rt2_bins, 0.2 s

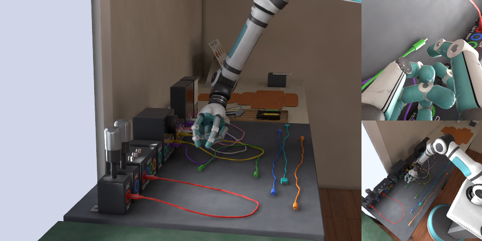R 653 40 61, 14 68 -72, 98 2 21, 20, tips 0 11 128, 25 -8 146, 15 21 147, 14 -10 109, 21 8 85. Base. Camera 407 1730 519, 18 -96 -21, -98 -19 0

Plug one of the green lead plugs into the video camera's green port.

0 129 137 116 130 128 128 199 128 128 130 128 128 128 128 128 128 128 128 127 128 128 128 128 128 128
